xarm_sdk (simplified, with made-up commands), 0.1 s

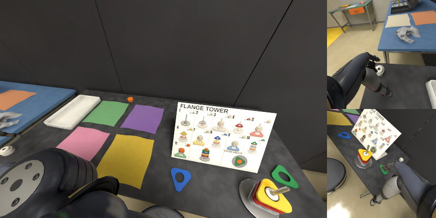R 350 -475 223, -12 12 -98, 71 70 -1, 96, tips 16 -12 123, 24 106 124, 7 106 125, -10 41 66, -22 39 59. L -15 916 95, 32 28 -90, 72 -70 4, 72, tips 15 12 123, 15 -106 124, 6 -44 74, -10 -40 66, -21 -39 59. Base. Head 30 42. Camera 122 42 590, 64 37 -67, 50 -87 0
right.set_servo_cartesian([350.0, -475.0, 222.9, -179.7, -9.9, 134.3])
right.set_gripper_position(850)
right.move_thumb(15.5, -12.5, 123.0)
right.move_index(23.5, 105.9, 124.2)
right.move_middle(6.6, 106.4, 125.4)
right.move_ring(-9.7, 40.6, 66.1)
right.move_little(-21.7, 39.4, 59.4)
left.set_servo_cartesian([-14.6, 915.9, 94.6, 177.5, -25.2, 46.9])
left.set_gripper_position(636)
left.move_thumb(14.9, 12.0, 122.7)
left.move_index(15.0, -105.8, 123.6)
left.move_middle(6.3, -43.8, 74.2)
left.move_ring(-9.6, -40.4, 65.7)
left.move_little(-21.4, -39.4, 59.3)
base.move(0.0, 0.0, 0.0)
head.move(30.0, 42.0)

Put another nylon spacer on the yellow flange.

right.set_servo_cartesian([350.0, -475.2, 222.7, -179.7, -9.9, 134.3])
right.move_thumb(15.8, -12.7, 123.2)
right.move_index(23.5, 106.1, 124.5)
right.move_middle(6.7, 106.9, 124.7)
right.move_ring(-9.8, 40.4, 65.9)
right.move_little(-21.5, 39.4, 59.4)
left.set_servo_cartesian([-49.1, 929.6, 82.6, 180.1, -26.0, 48.7])
left.set_gripper_position(638)
left.move_thumb(15.0, 12.1, 122.7)
left.move_index(15.1, -106.6, 123.1)
left.move_ring(-9.6, -40.5, 65.8)
left.move_little(-21.3, -39.4, 59.3)
